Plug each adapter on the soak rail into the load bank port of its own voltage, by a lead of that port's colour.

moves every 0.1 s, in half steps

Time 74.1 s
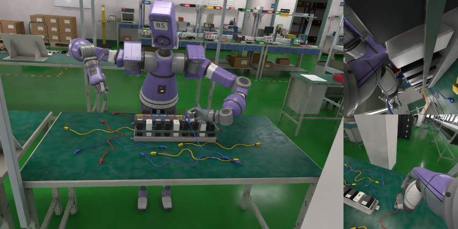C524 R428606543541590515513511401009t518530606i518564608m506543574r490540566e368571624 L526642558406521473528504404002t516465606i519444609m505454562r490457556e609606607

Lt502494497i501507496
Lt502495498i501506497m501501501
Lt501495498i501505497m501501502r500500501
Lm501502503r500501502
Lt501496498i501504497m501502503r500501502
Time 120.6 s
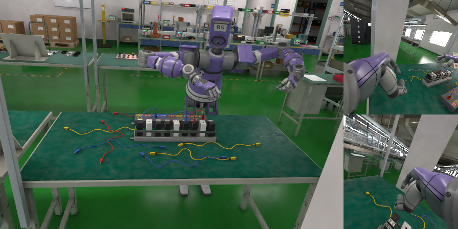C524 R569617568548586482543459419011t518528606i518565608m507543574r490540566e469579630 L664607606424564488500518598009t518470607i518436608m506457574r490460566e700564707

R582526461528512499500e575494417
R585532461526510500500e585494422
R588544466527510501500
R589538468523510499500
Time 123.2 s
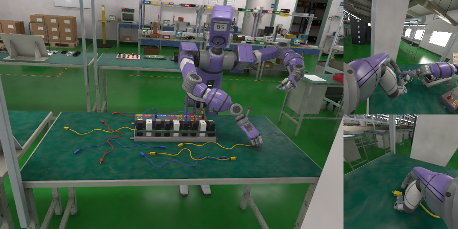C524 R631671555546588514529500404011t518528606i518565608m507543574r490540566e536604601 L664607606424564488500518598009t518470607i518436608m506457574r490460566e700563707

R508528504
R503514501
R500506500
R500502500
hold
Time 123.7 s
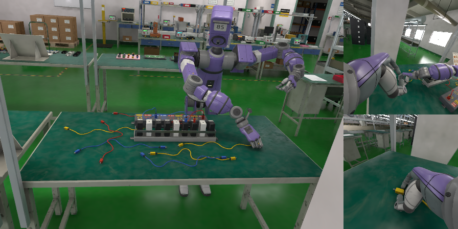C524 R631673555546588514529500404011t518528606i518565608m507543574r490540566e538606602 L664607606424564488500518598009t518470607i518436608m506457574r490460566e700563707

Rt500503500i500497500
Rt500505500i501495500
hold
Ri501495500
Ri500495500
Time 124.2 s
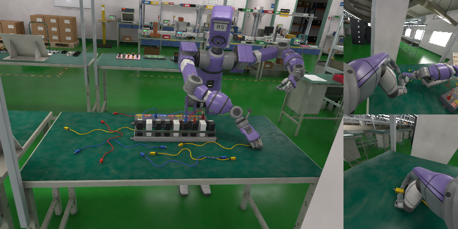C524 R631673555546588514529500404004t518533606i519560608m507543574r490540566e538607602 L664607606424564488500518598009t518470607i518436608m506457574r490460566e700563707

Rt499502500i500495500
Rt500501499i500498499
Rt501508495i502492494m500500498r500500498
Rt502515491i503486490m500500497r500500497
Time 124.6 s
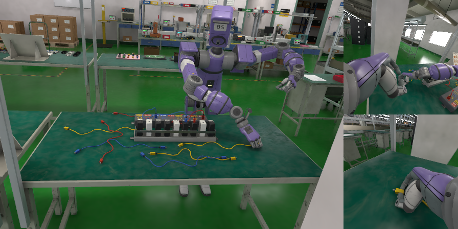C524 R631674555546588514529500404002t518534606i519557607m507543573r490540565e538607602 L664607606424564488500518598009t518470607i518436608m506457574r490460566e700563707

Rt501512494i502488493m500500497
Rt500507497i501492496m500500497r500500497
Rt500506497i499493496m500500497r500500497
Rm500500497
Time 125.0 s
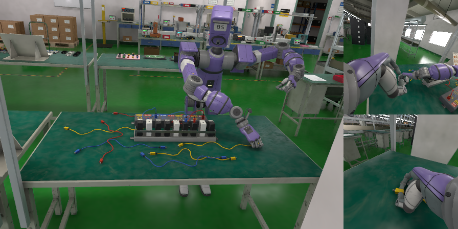C524 R631674555546588514529500404001t518534606i520557608m507544569r490540561e538607602 L664607606424564488500518598009t518470607i518436608m506457574r490460566e700563707

Rm500500497r500500497
hold
Rm500500497r500501497
hold
hold
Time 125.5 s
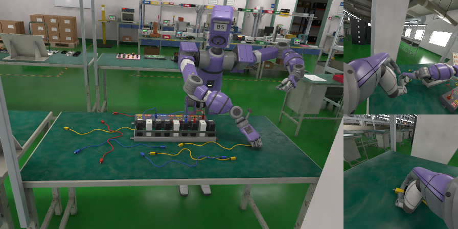C524 R631673555546588514529500404001t518534606i518558608m507544565r490541557e538606602 L664607606424564488500518598009t518470607i518436608m506457574r490460566e700563707

R500482500m500501498r500501499
R502460499500498500500
R506436501e491458489
R509420503500496500500e494446487
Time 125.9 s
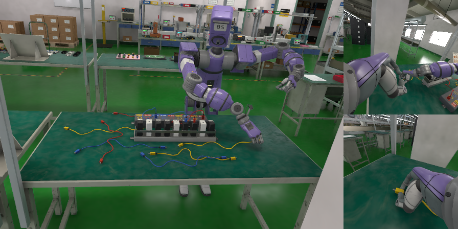C524 R632666555546588514530500405002t518534606i518558608m507545563r490542556e536602601 L664607606424564488500518598009t518470607i518436608m506457574r490460566e700563707

R516406506500492500500e497438488
R521400510498488501500r500501499
R530394514499484503500
R537398516499482503500
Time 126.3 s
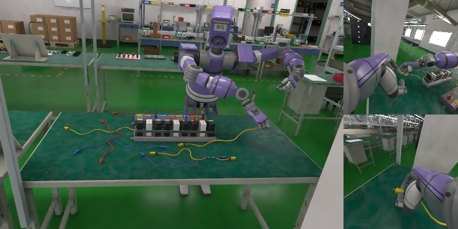C524 R636644557544588517538499407002t518534606i518558608m507545563r490543556e536589599 L664607606424564488500518598009t518470607i518436608m506457574r490460566e700564707

R545404521498478501500
R549410523498476501500e537458505
R555410529498474501500e546460508
R555416533501474502500e553472511
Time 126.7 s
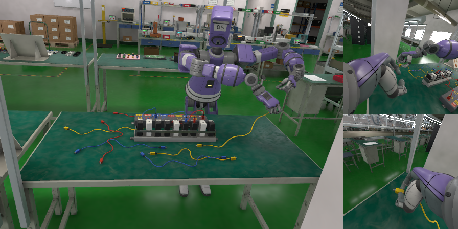C524 R647623563539589524554499416002t518534606i518558608m507545563r490543556e544579600 L664607606424564488500518598009t518470607i518436608m506457574r490460566e700563707

R552426535503474501500e554480513
R550432536502472499500e553484515
R544446534502476496500e548488514
R532460527502482496500
